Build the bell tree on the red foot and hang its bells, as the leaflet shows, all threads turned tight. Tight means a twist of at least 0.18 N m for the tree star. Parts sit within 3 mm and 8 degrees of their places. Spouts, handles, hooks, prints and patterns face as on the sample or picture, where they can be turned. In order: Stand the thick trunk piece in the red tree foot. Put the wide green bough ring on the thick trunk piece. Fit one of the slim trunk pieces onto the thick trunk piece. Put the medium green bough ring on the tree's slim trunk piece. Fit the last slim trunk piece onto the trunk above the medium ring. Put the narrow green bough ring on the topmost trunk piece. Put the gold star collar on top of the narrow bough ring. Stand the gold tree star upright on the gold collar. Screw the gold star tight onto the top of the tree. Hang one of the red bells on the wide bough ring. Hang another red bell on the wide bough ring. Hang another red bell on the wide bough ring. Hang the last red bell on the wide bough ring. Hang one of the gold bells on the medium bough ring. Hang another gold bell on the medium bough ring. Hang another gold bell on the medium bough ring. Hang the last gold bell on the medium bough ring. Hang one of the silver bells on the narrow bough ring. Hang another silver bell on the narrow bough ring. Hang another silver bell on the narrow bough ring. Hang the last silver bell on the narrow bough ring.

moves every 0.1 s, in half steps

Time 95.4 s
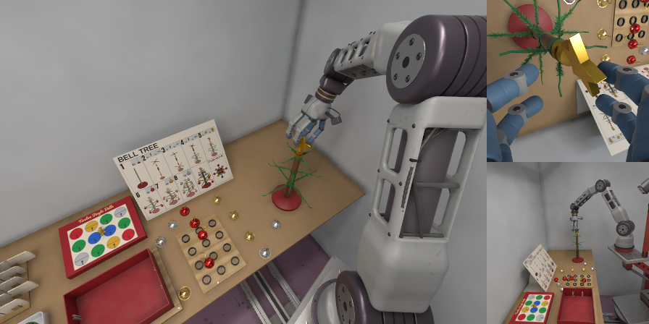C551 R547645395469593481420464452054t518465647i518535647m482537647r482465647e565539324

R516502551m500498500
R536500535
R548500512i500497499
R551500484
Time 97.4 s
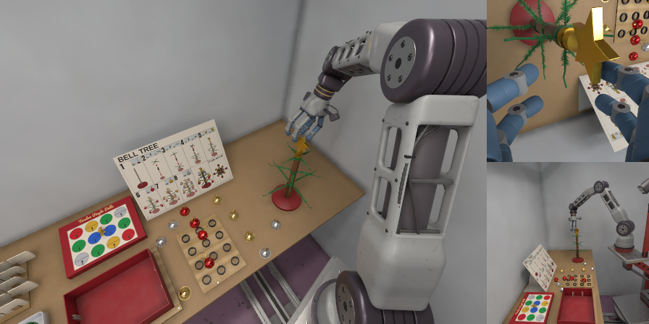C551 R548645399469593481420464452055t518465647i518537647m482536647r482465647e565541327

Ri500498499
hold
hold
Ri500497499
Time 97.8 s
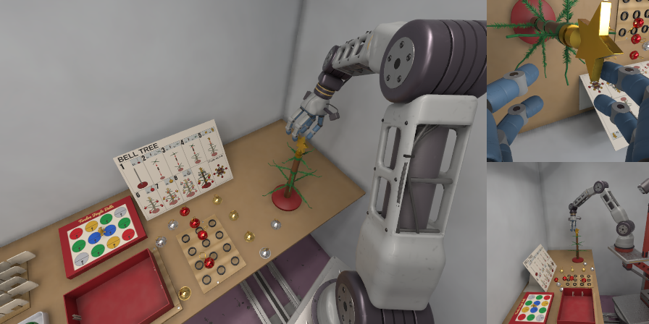C551 R548645399469593482420464452055t518465647i518536647m482535646r482465647e565542328

hold
R503500499
hold
Ri500497500
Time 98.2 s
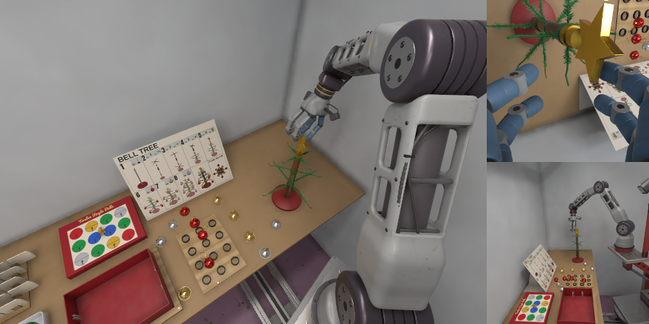C551 R548646399469593482420464452055t518465647i518536646m482535646r482465647e565542328

hold
hold
R513500509
R526500516
R542500506i500496500
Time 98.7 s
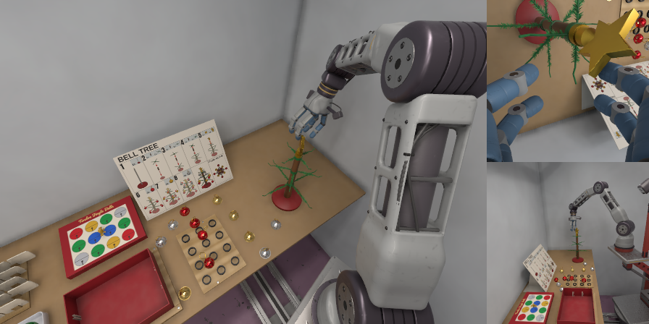C551 R551646401469593481420464452055t518465647i518536647m482535646r482465647e566543329

R550500490
R551500468
R541500452i500496499
R534500444
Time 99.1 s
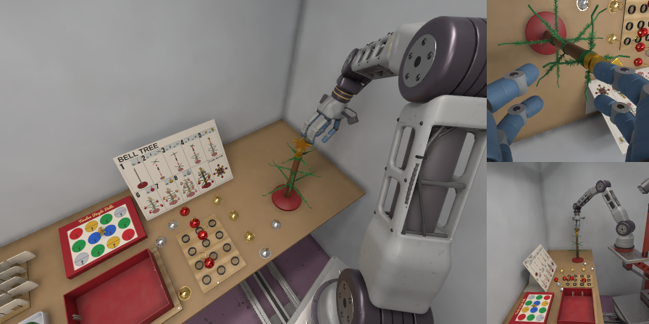C551 R561645394469593482420464452050t518465647i518531646m482535646r482465647e570540325

R526500442
R509500441i500502500
R488500446i500503501
R464502465i500503501
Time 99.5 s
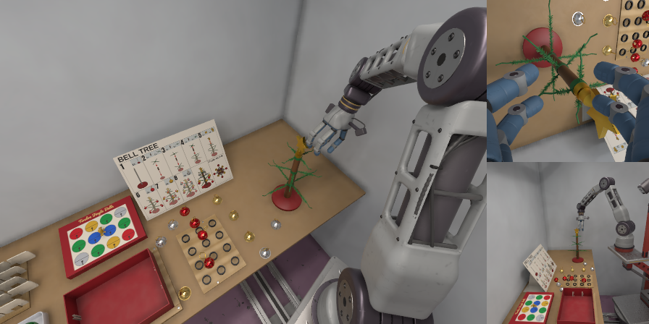C551 R562646382469593482420464452052t518465647i518533647m482533646r482465647e570535316

R449500489m500502501
R446500517m500503501
R453500538
R460502554m500504501
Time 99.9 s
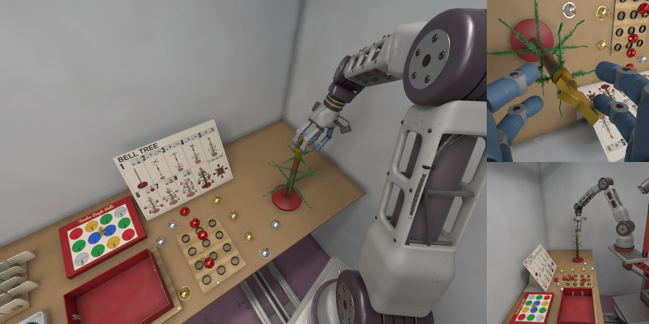C551 R551646387469593481420464452053t518465647i518534647m482535647r482465647e566536318

R467500557
R482500560m500501500
R499500558m500499499
R523502546m500498499
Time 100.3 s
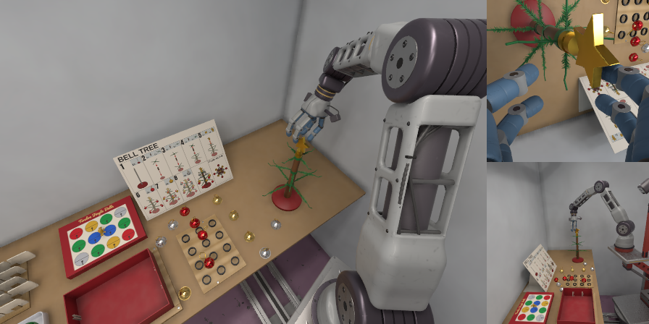C551 R548646399469593481420464452056t518465647i518537647m482536647r482465647e565541327

R541500529
R552500500i500497499
R553500474i500496499
R547498455i500495499
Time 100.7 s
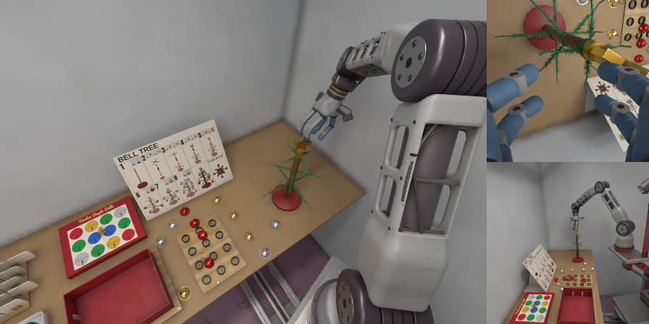C551 R559646397469593482420464452054t518465647i518535646m482535646r482465647e569542327

R537500447
R525500441
R515502438
R492500446i500502500
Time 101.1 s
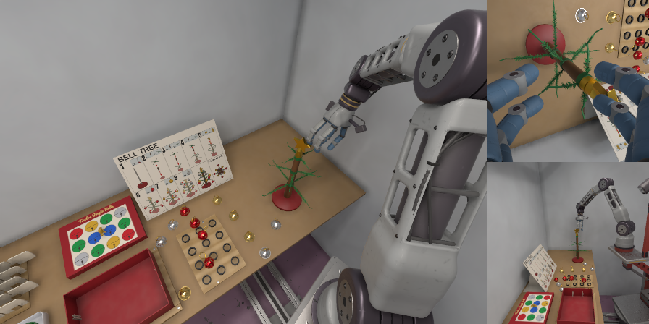C551 R564646385469593482420464452052t518465647i518533646m482534646r482465647e571537319

R470500459
R452500484
R445502509m500503501
R450502535
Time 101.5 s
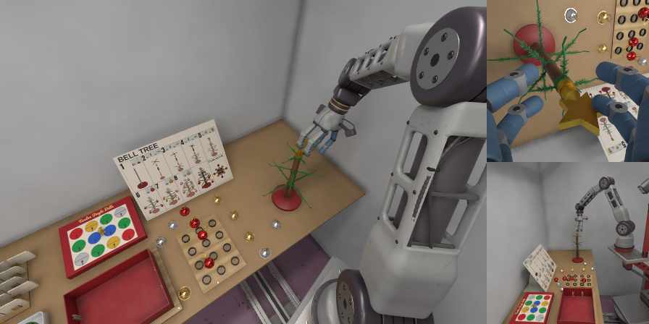C551 R554646383469593482420464452054t518465647i518535646m482533646r482465647e567535316

R460500549m500504501
R467500557
R474500558
R486500552
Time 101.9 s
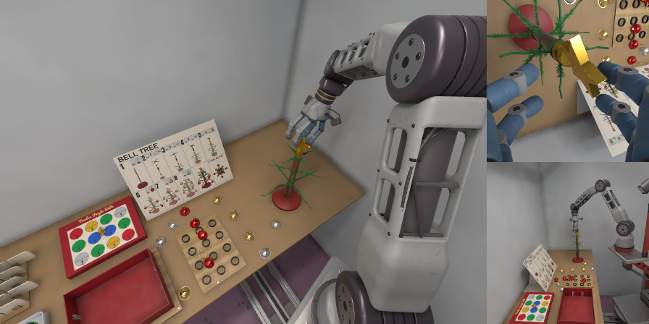C551 R547646395469593481420464452054t518465647i518535646m482537647r482465647e565539324

R500500538t500502500i500499501m500498500r500502500
R502498513506502494500t500506500i500500501m500494499r500505500
R499494486510502485500t500509500m500491499r500509500
R495488466514500478500t500510500m500489500r500511500
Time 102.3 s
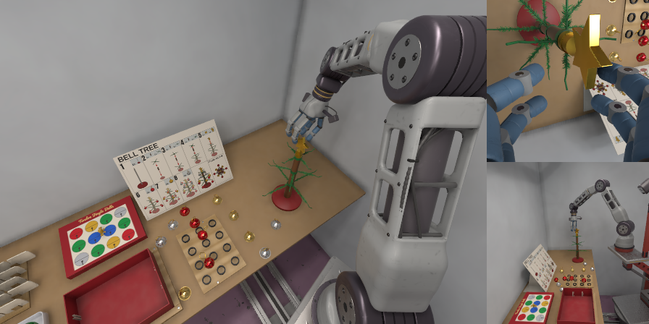C551 R547645396476596486417472451048t518472647i518536647m482531646r482471647e563539324

R498488461517500473500t500508500i500500499m500489500r500511500
R498488461517500473500t500506500m500490500r500505500
R501488464516500474500t500505500m500495500r500505500
R501492473511500479500t500502499i500496499m500498499r500503499
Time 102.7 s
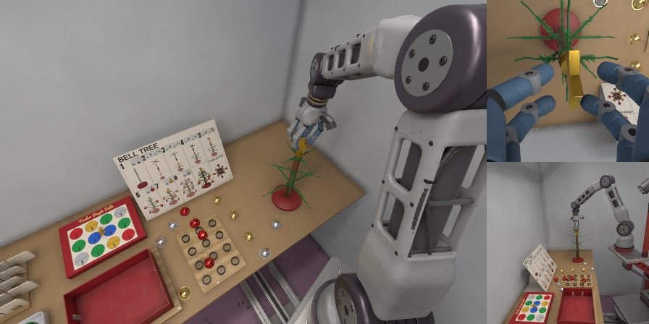C551 R548643389494600498414494449039t518480647i518536646m482521647r482480647e559532311

R500494479508500484500t500506498i500490499m500493498r500509498
R500498491t500501500i500498500m500499500r500501500
R500498496i500497501m500500501
Rt500498501i500496501
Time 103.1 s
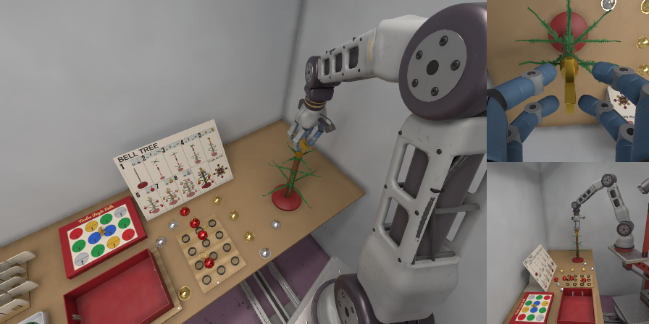C551 R548642387500600500414500449033t518482646i518530646m482519646r482482646e558530306

Ri500492500
Rt500501500i500495500m500498500r500501500
Rt500505500i500495500m500495500r500504500
R498502499500502500500i500495500m500495500
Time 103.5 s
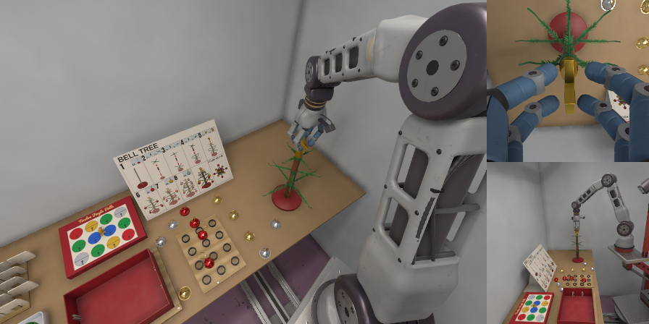C551 R548642387499600500414500449023t518484647i518523647m482516647r482484646e558530306

R496502498t500505500m500495500r500504500
Rt500505500i500495500m500495500r500505500
Rt500505500i500495500m500495500
R500500500500502500500t501500500i500495500m500495500r500505500
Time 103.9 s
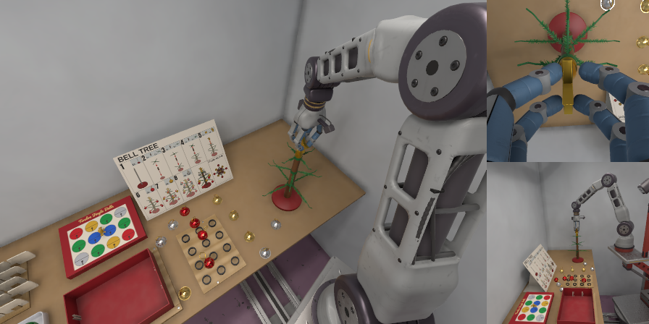C551 R548643387500600500414500450013t518489647i518518647m482512647r482488647e558530306

R500500500500506500500t500499500i500495500m500499500r500501500
R498500499500512500500i500495500m500500499r500500499
R500500500498524499500i500495500r500500499
R500500500498536499500i500495500
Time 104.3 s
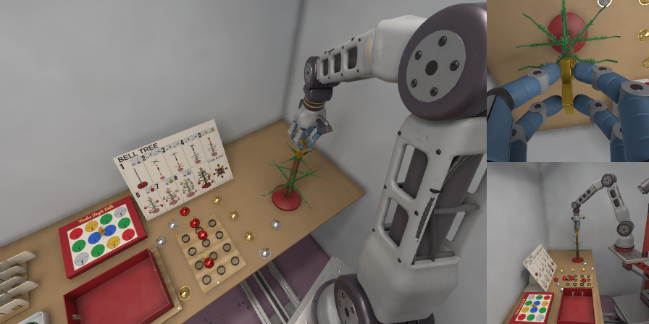C551 R548642387500600500409500458010t518487647i518513647m482513647r482488646e558530306

R500500500500552500500i500495500
R500500500500564500500i500495500r500499500
R500500500500574500500t500507497i500493497m500492497r500506498
R500500500500582500500t500518491i500478488m500476488r500522489
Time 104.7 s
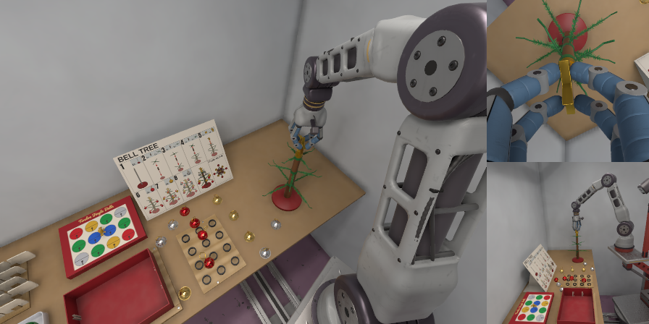C551 R547642387500600500400500509006t518487647i518509647m482512647r482490646e558530306

R500500500500584500500t500528485i500466477m500463477r500534479
R500500500500586500500t500530482i500462472m500460472r500536475
R500502500500586500500i500462472r500535476
R503506499500586500500m500461473
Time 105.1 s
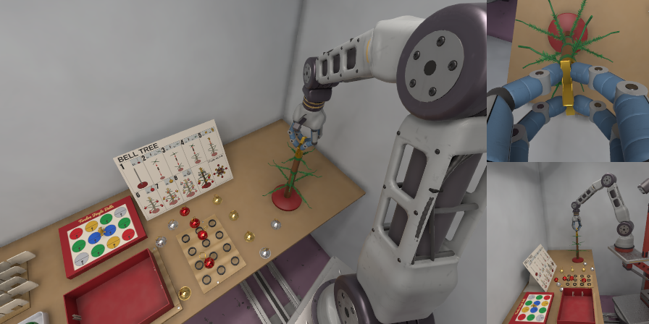C551 R547643387500600500425500566003t518489646i518509646m482511646r482492645e558530307

R503508499500586500500
R503510499499586502500i500462473
R501510498499586502500
R503510499500582500500
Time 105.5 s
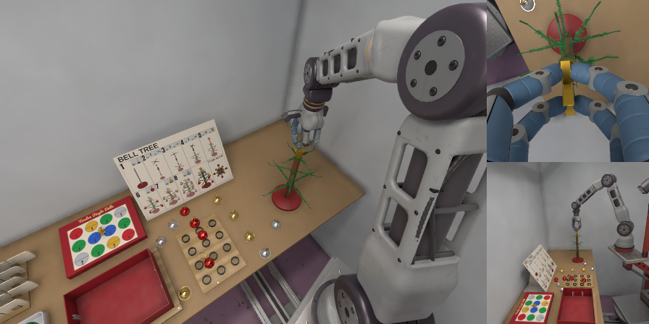C551 R547643387499600500470500595003t518490646i518509646m482511646r482492644e558530307

R503510499498568499500
R503510499498550499500
R504510497498526499500
hold
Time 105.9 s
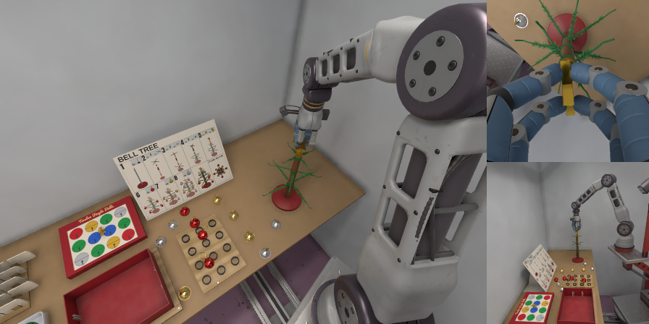C551 R547643387500600500507500600003t518489646i518509646m482511646r482492644e558530307

hold
R504512497500522500500
R504514497499546502500
R504514497497562501500
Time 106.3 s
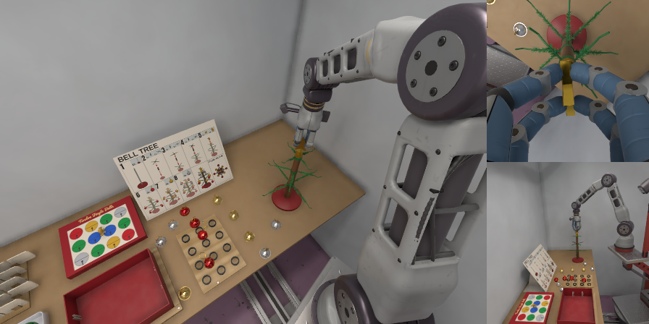C551 R547643387500600501523499597003t518489646i518508646m482511646r482492644e558530307

R504514497497568501500
R502514496498570499500
R502512496498572499500
R502512496497572501500
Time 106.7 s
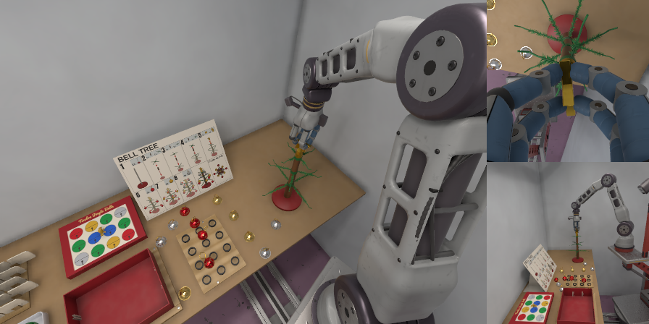C551 R547643387500600501572499570003t518489646i518508646m482511646r482492644e558530307

R502514496497570501500
R503512495497560501500
R503512495500548500500
R503512495500528500500
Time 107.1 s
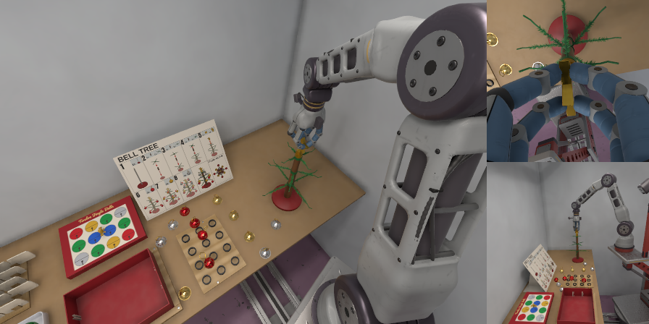C551 R547643387500600501593500537003t518489646i518508646m482511646r482492644e558530307

hold
hold
R500512496
R500512496497506501500
R500512496497532501500
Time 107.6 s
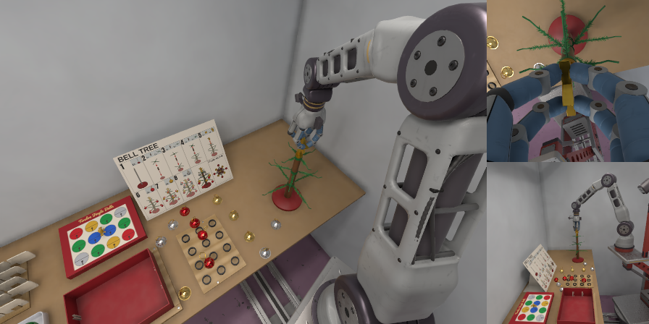C551 R548643387500600501593500536003t518489646i518508646m482511646r482492644e558530307

R500512496497558501500
R500512496499570502500
R500512496500570500500
R500512496498546499500
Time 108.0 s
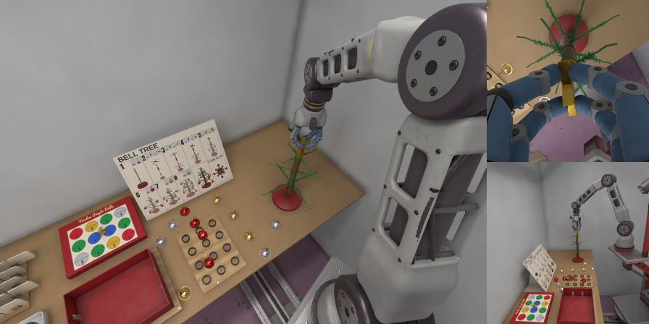C551 R548643387500600501600500498003t518489646i518508645m482512646r482493644e558530307

R498512495497520501500i500464474r500532478
hold
hold
hold
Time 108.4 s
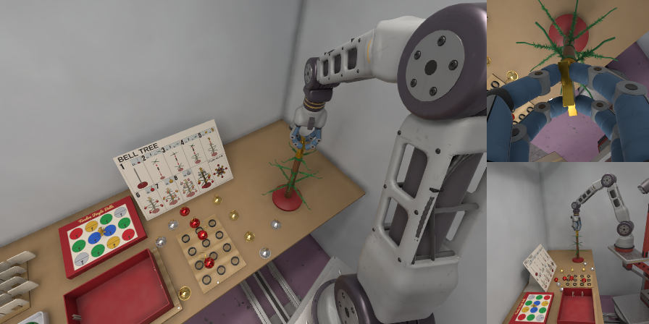C551 R548643387500600500599500484003t517489646i518508645m482513646r482493644e558531307

hold
R497510496500498500500t501523488i500471483m500467482r500525485
R497508496500496500500t500508497i500489496m500488496r500509496
R497506496499496502500t500499500i500499500m500500501r500501500
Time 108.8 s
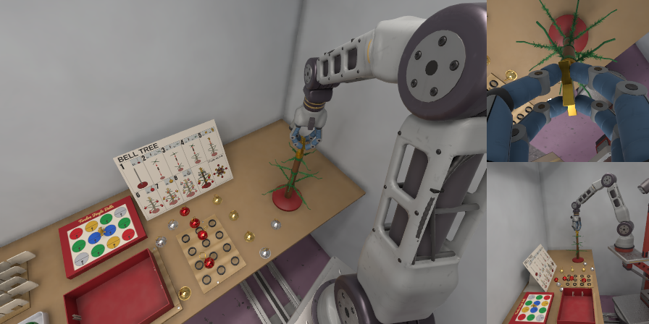C551 R548643387500600501599500486005t518488646i518509646m482513646r482492644e558530307

R499506497497498501500i500500499r500500499
Rt500499500m500500499r500500499
Ri500500499m500500499r500500499
Rt500497500i500502500m500502499r500498500
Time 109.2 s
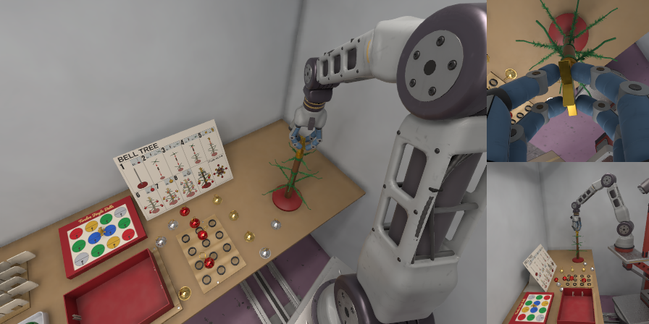C551 R548643387500600500599500486008t518486646i518511646m482515646r482491644e558531307

R498504499500498500500t500493499i500509500m500506499r500492501
Rt501493500i500511500m500507500r500489502
Rt501497500i500508500m500504500r500492502
Ri500503501m500501501
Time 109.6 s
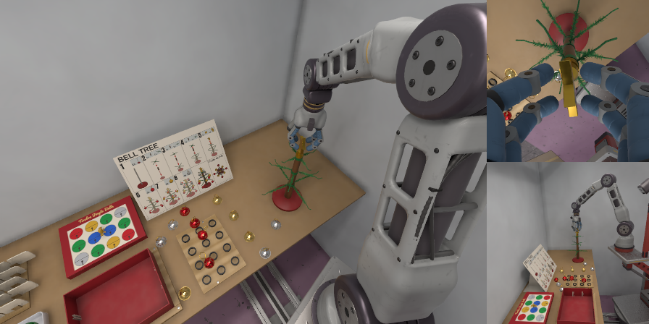C551 R548644387500600500599500487024t519480646i518520646m482521647r482481646e558531307

Rm500499501r500498501
hold
Rm500499500
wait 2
R502496501493494501500t500503500i500497500m500496500r500503500
R501494503487488502500t500504500i500495500m500495500r500505500
R502494505486488501500t500504500i500495500m500495500
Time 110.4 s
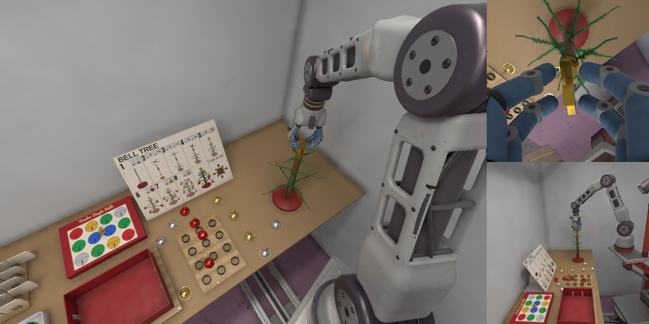C551 R548643387499600495600500491019t519483646i518518647m482517647r482483646e558531309

R501494503488490501500t500504500i500495500m500495500r500505500
Rt500504500i500495500m500495500r500505500
Rt500504500i500495500m500495500r500505500
Rt500504500i500495500m500497500r500505500
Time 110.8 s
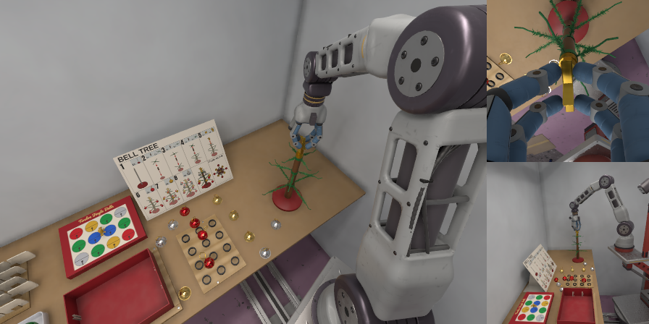C551 R548642387499599490600500496009t519487646i518512647m482513647r482488647e558533312

Rt500499500i500494500m500500499r500505500
Rt500505498i500491496m500490496r500508497
Rt500516492i500476487m500474487r500523488
Rt500526485i500464475m500462476r500535476
Rt500528483i500461472m500460472r500538472
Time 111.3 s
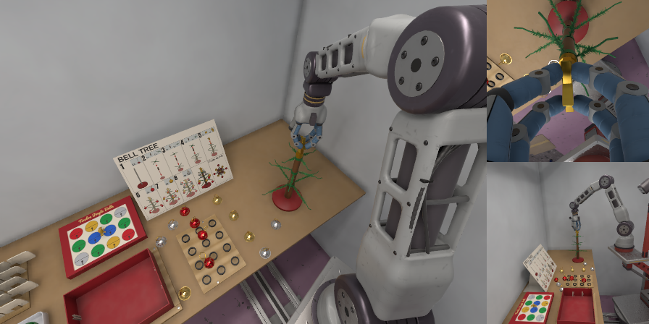C551 R548643387499600490600500496003t519490645i518509646m482511646r482491646e558533312

R500502500t500527484
R500506500498502499500r500537473
R500510500498510499500m500461473
R500514500500520500500r500537474
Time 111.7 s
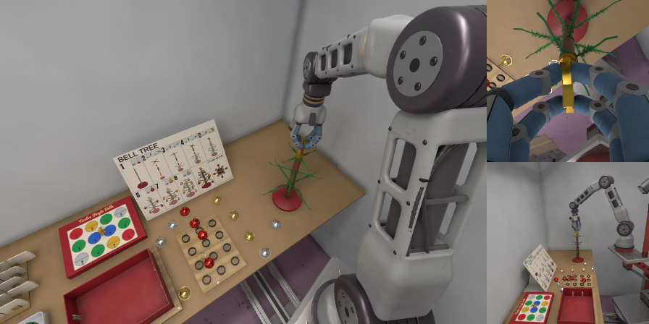C551 R548643387499599490600500492003t518490645i518509646m482511646r482492645e558533312

R502514501499528502500
R502514501499534502500i500463474r500536475
R500514500498546499500i500465476r500535476
R501512498498558499500i500464475m500459473r500535475
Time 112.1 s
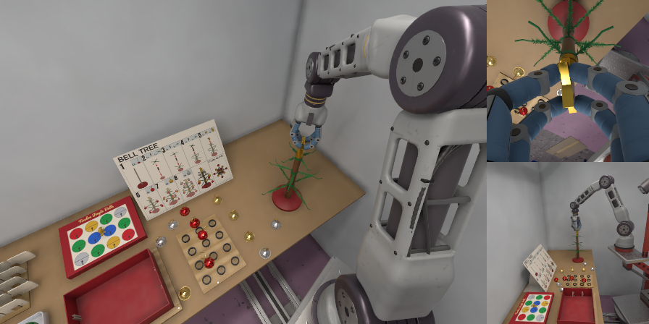C551 R548643387497599491594500466003t518488646i518507645m482513646r482493645e558533312

R501512498499568502500
R503514499499572502500
R503512499498576499500
R501512498498576499500
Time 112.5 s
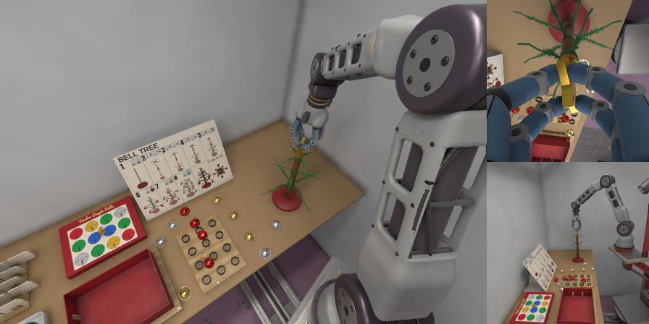C551 R548643387493600494567500426003t517487646i518506645m482514646r482494645e559532310

R501512498497578501500
R500512500499576502500t502530483i500467476m500457472r500533477
R500512500499566502500
R500512500497554501500
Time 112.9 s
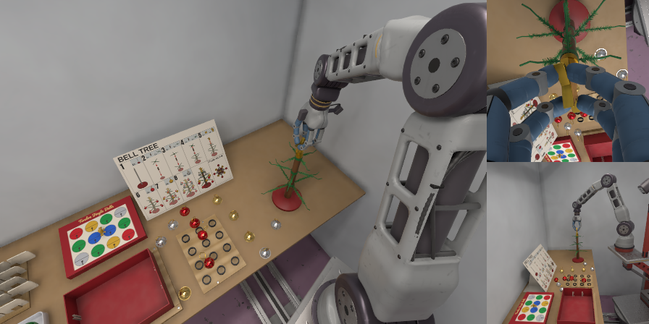C551 R548643387490599498529501404003t517486646i518505645m482516646r482496645e560531308

R500512500497534501500r500531478
hold
hold
R500510500498506499500t502524488i500474484m500464481r500524484
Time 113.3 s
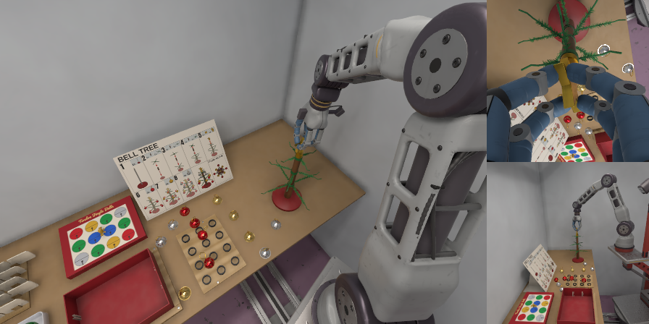C551 R548643387490599498522501402003t517486646i518506645m482516647r482496645e560531308

R500508500498504499500t501508497i500490496m500486496r500509496
R500508500500504500500t500499500i500499500m500500501r500501500
R500508500499504502500i500500499r500500499
Rt500499500i500500499m500500499r500500499
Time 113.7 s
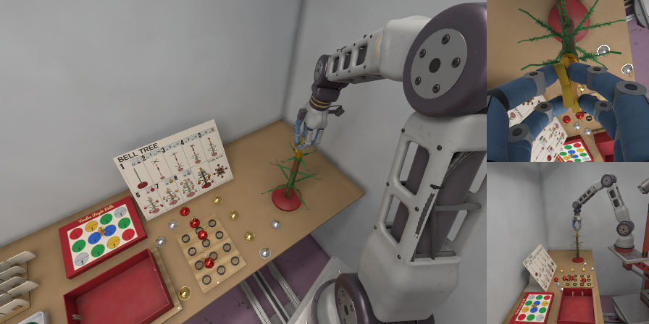C551 R548643387489599498523500403007t517484646i518507645m482518648r482494645e560531308

R500506500i500501499m500500499r500499499
Rt500498500i500503500m500501499r500497500
Rt501494500i500509501m500504500r500491501
Rt502493499i500512501r500487501
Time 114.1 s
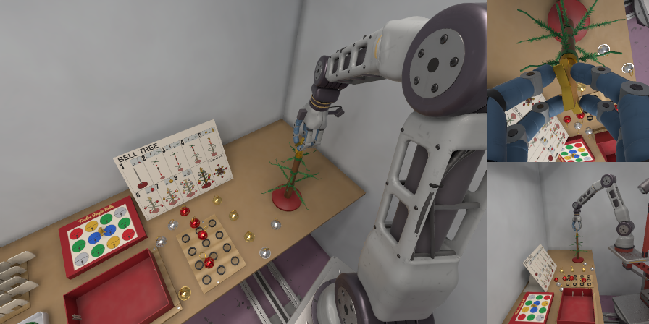C551 R548644387489599498522500402017t517480646i518513645m482521647r482489645e560531308

Rt501496500i500509501
Rt501500501i500505501m500499500r500494501
Rt500503501
hold
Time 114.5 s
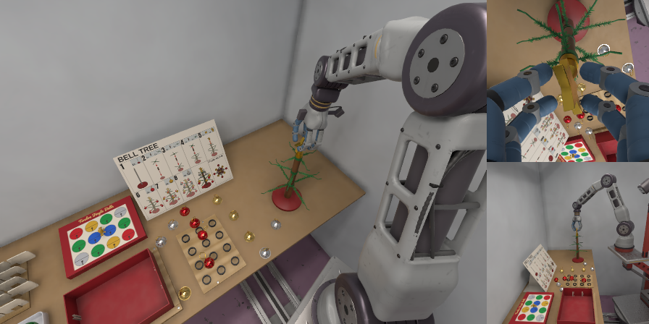C551 R548644387489599498521500402025t518479647i518520646m482521647r482481646e560531308

hold
hold
R500482500t500499500i500502500m500501500r500498500
R498462499t500496500i500504500m500503500r500496500
R489444492499494497500i500504500r500496500
